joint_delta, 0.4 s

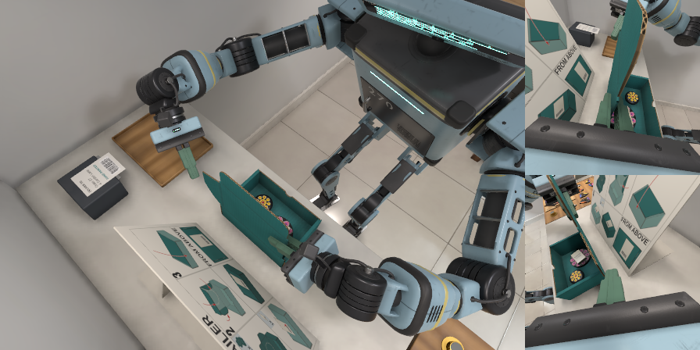R joints 99 28 -41 64 -83 83 -54, 672 -149 161, 13 78 -61, 99 -16 1, 0. L joints 93 34 -46 85 -76 68 -45, 614 93 157, 13 -86 -50, -99 -15 1, 7. Torso joints 346. Base. Camera 800 224 811, -34 -36 -87, -79 61 6

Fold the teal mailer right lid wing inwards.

R450534496657473442622500 L500500499500498499500498 B500500500
